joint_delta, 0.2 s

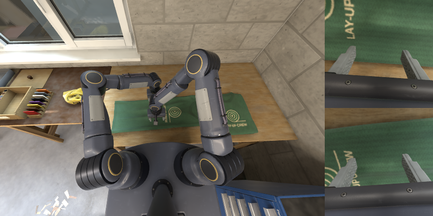R joints -20 66 12 105 -60 33 80, 374 21 819, 0 0 -100, -5 100 0, 80. L joints 10 78 44 81 -77 66 -114, 518 25 836, 0 0 -100, -5 100 0, 80. Torso joints 588. Base. Head -2 61. Camera 40 -2 1584, 48 -2 -88, -4 -100 0

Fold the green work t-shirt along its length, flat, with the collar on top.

R496523484492484480513500 L505530486488476480503500 B500500500 E500500
